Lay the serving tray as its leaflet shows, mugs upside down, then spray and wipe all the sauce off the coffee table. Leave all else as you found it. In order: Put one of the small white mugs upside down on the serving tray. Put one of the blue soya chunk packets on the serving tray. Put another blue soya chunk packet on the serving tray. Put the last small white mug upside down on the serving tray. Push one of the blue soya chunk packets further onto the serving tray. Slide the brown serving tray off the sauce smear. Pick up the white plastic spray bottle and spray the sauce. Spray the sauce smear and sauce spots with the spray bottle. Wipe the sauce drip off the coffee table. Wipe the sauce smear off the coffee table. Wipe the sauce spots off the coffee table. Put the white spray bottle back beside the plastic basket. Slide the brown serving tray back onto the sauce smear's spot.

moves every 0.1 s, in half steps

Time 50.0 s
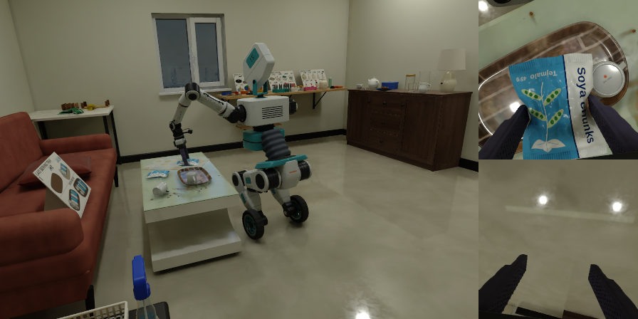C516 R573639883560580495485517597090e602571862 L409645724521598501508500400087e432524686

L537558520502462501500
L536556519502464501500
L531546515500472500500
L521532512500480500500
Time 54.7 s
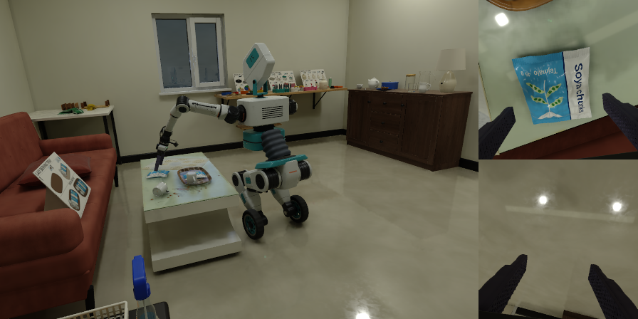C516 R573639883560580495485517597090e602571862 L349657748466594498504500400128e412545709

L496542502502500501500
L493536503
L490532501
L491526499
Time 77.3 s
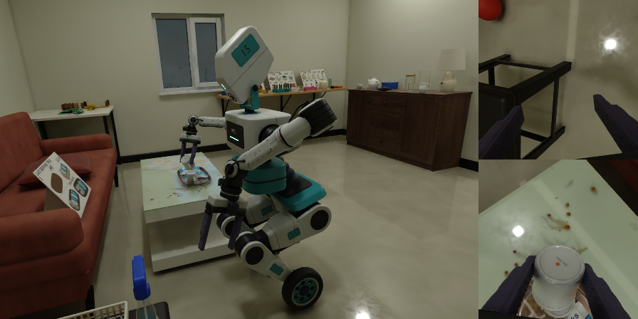C516 R414631685477592467413496549066e501577707 L476638461471594482579534551102e553532450

R546506533470510516500e583546476
R546510533470512516500e575552470
R546514533469512518500
R547516534471510519500
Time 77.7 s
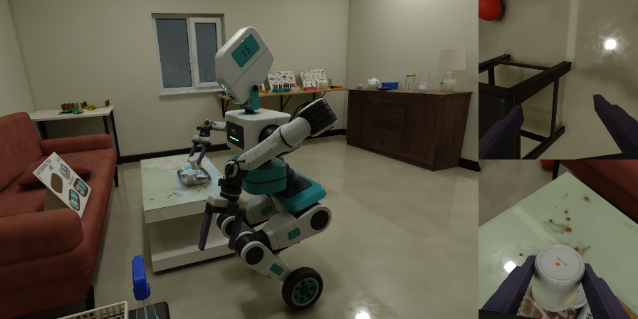C516 R424634693462578450418496557066e518588701 L476638461471594482579534551102e553532451

R546518535472510517500
R546522535470510516500e537522474
R544526534470510516500e530482491
R533536537478510512500e513468506
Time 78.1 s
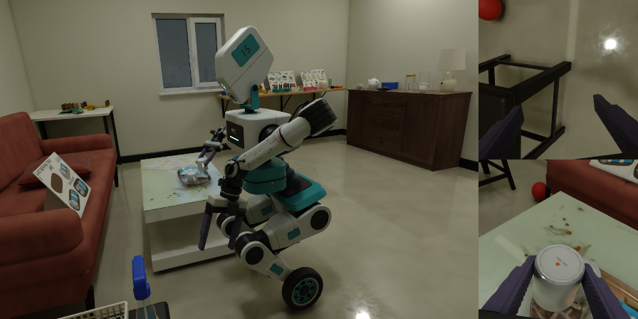C516 R434639700449559438423499563066e527591695 L476638461471594482579534550102e553532450

R518544538487508508500e491480513
R503548531e476494515
R496544524e473504511
R495526511500500500500e481506507
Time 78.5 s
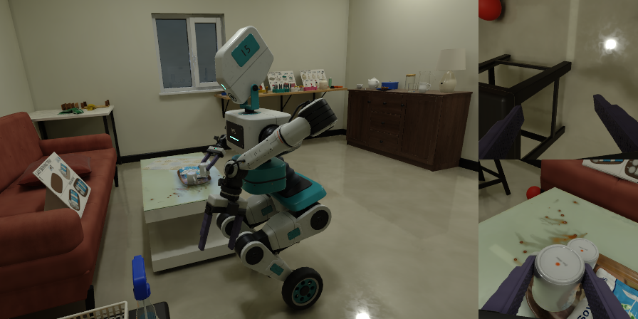C516 R435649706446555437424500565066e523590698 L476638461471594482579534551102e553532450

R499508504
hold
hold
R492520497
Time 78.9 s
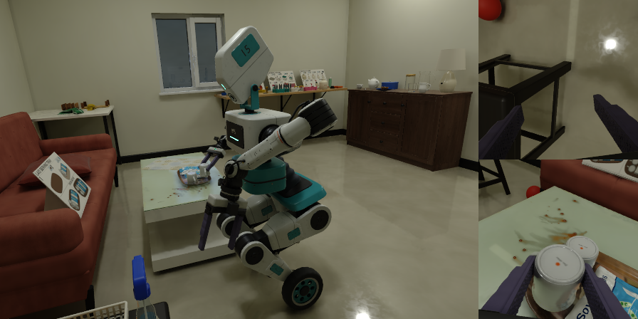C516 R435650706445555437424500565066e522590698 L476638461471594482579534551102e553532450

R487538494
R487540494
R491532496
R492528497
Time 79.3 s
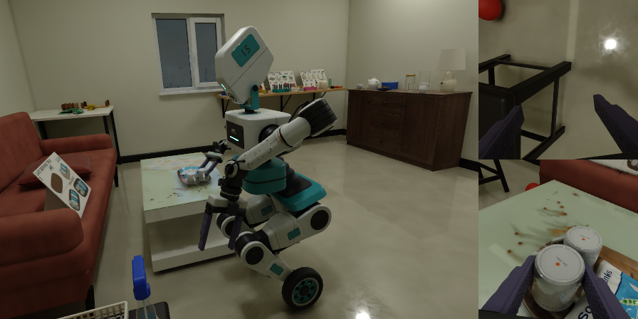C516 R432658705445555437424500565066e519594698 L476638461471594482579534551102e553532450

R495522497498500499511
R498514499
R503512499
R503508499
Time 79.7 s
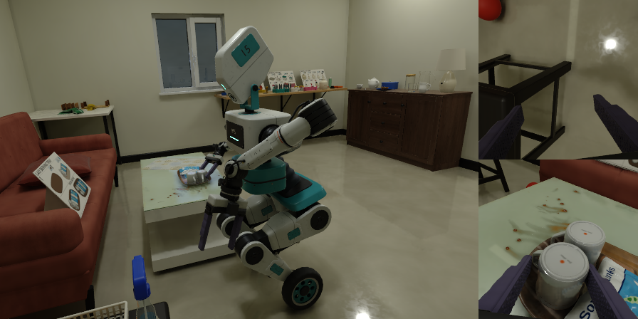C516 R431661705446554436424501565077e517596698 L476638461471594482579534550102e553532450

hold
hold
hold
hold
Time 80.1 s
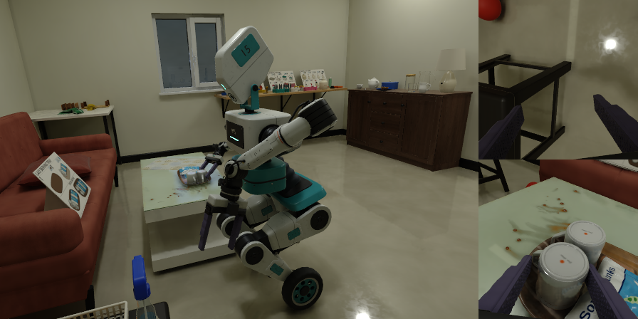C516 R431661705446554436424501565077e517596698 L476638461471594482579534551102e553532450

hold
R502500501
hold
hold
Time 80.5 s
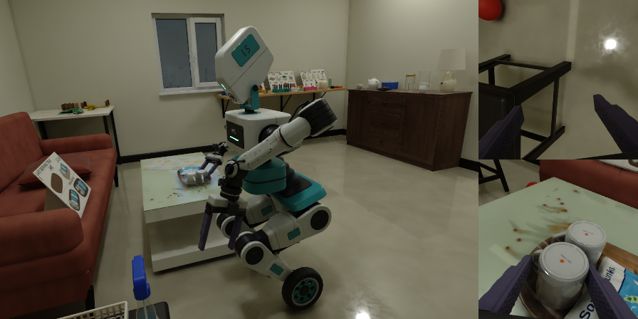C516 R432661705446554436424500565077e517596698 L476638461471594482579534551102e553532450

hold
hold
hold
R509480508
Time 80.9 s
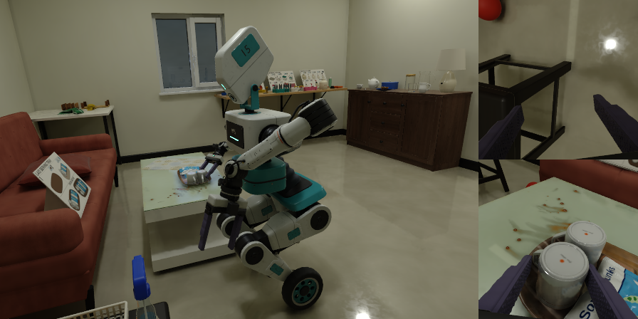C516 R432660705446554436424501565077e517596698 L476638461471594482579534551102e553532450

R518458517500502500533
R522444524501502498500
R524446525503504495500
R524468525508512488500e532454502
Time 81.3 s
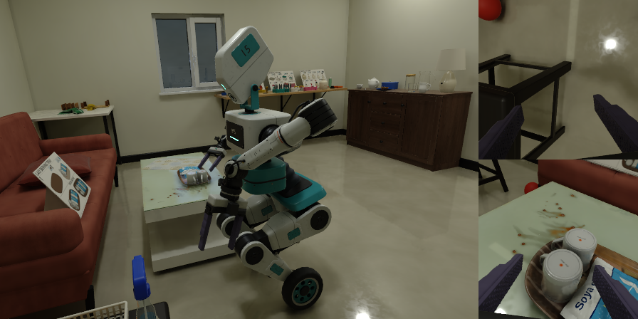C516 R437649710445558439426501568110e521589699 L476638461471594482579534550102e553532450

R524494521511520483500e539442499
R523508520513522480500e533434501
R524512518513522480500e526432501
R522512517513522480500e520430499
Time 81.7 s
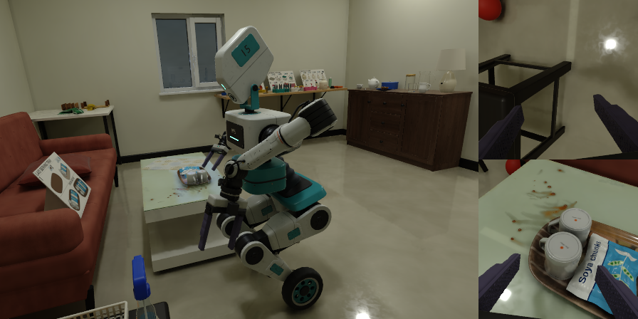C516 R442651715446571455439504579110e529575699 L476638461471594482579534551102e553532450

R522512517514522478500e512424501
R524514518514522478500e499422502
R524514518514524478500e489422502
R524512518514524478500e480420501
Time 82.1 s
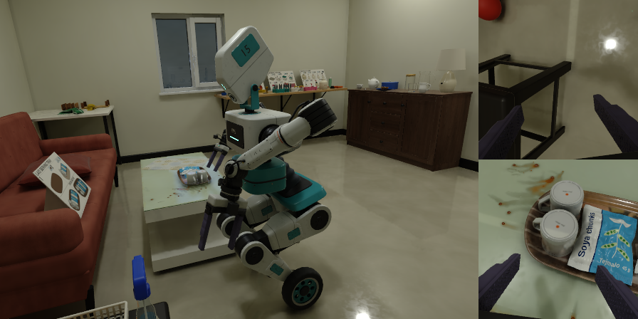C516 R447654719453584472455504589110e529558699 L476638461471594482579534551102e553532450

R527512518513522480500e467422502
R527512518513522480500e464430500
R525512517513522480500e464444500
R518510512511516483500
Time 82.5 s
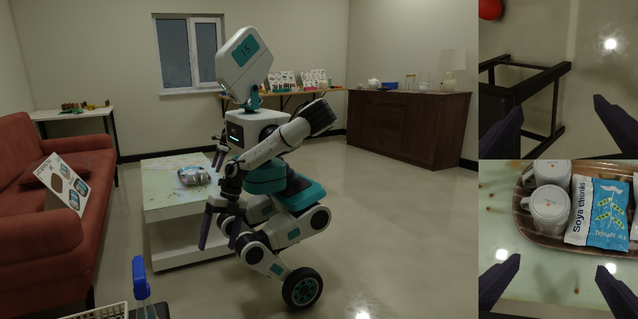C516 R453657722463592488470501596110e522543699 L476638461471594482579534550102e553532450

R515506510508512488500
R509504504504506493500
hold
R500500500
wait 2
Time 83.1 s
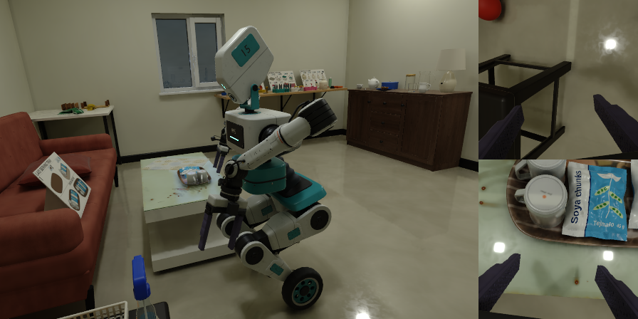C516 R454657723467594492474500597110e518538699 L476638461471594482579534551102e553532450

hold
R499500502
hold
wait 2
R487492508503498492500
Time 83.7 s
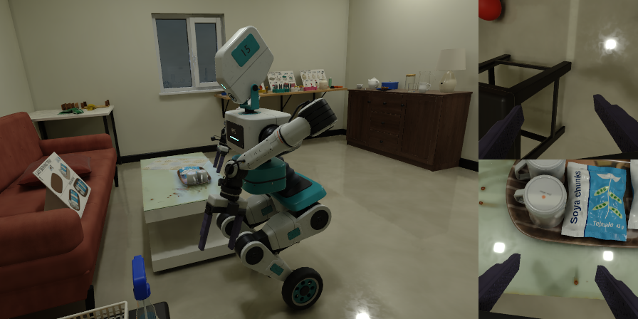C516 R454657723467594491474500597110e518538699 L476638461471594482579534551102e553532450

R472484517506496484500
R457478524506494477500
R450472529508494474500
R444470530510494471500
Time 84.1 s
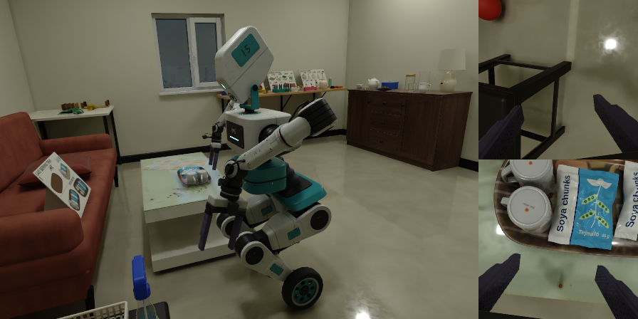C516 R446652728482598495470500596110e500532701 L476638461471594482579534550102e553532450

R439472527510494471500
R431480514507494478500
R425488501504496486500
R421496488503498492500
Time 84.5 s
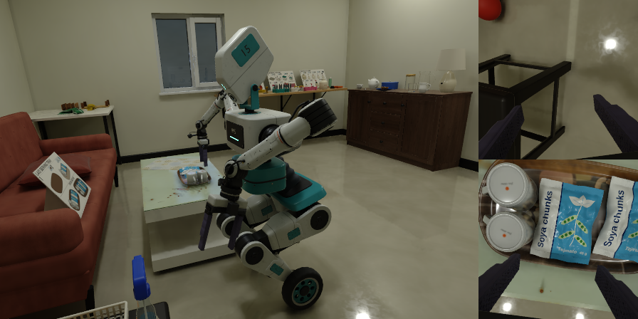C516 R431648732499600499467501594110e481534701 L476638461471594482579534551102e553532450

R421502481
R436504481
R452502485
R474500492
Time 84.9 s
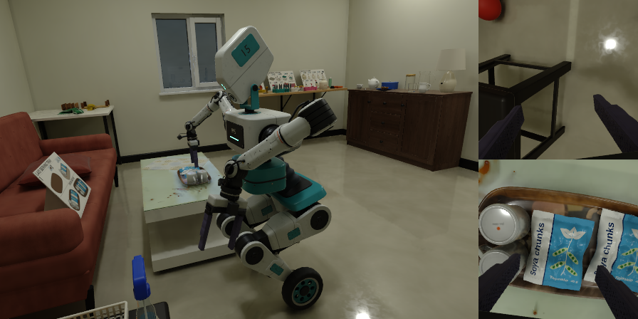C516 R417648728501600500466501594110e473539701 L476638461471594482579534551102e553532450

hold
hold
hold
R501522498501500503500
R502546497
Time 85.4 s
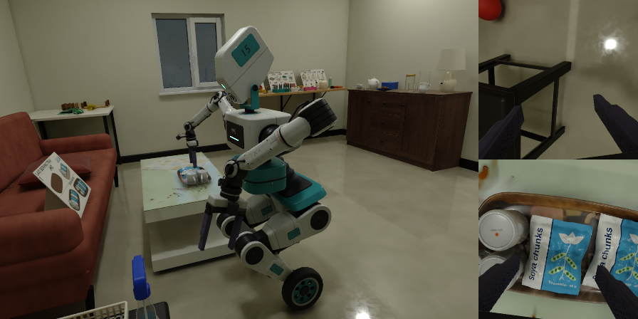C516 R416650728500600500466500594110e472540702 L476638461471594482579534551102e553532450

R502560497
R502560501
R500554500
R498542499
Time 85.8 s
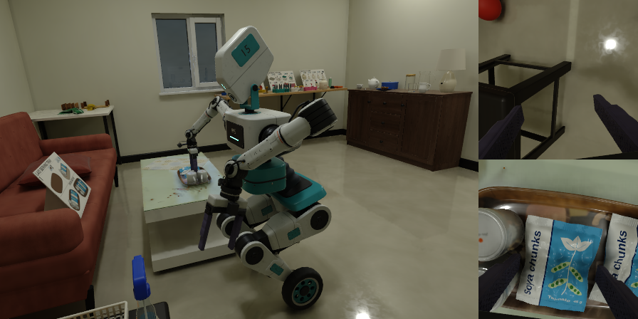C516 R416662728500600500466500594110e469547703 L476638461471594482579534551102e553532450

R500534500
R501528503500500500478
R503528499
R501518498
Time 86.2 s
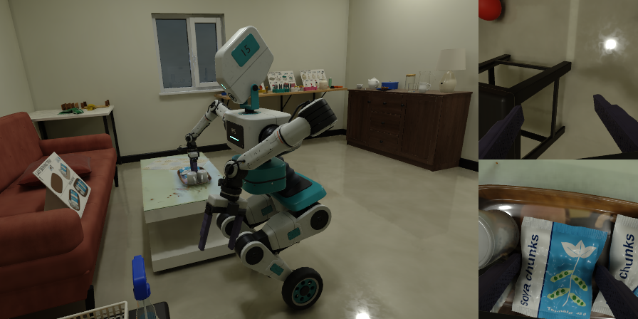C516 R416668728500600499467501594110e467552703 L476638461471594482579534551102e553532450

hold
hold
hold
R500500500
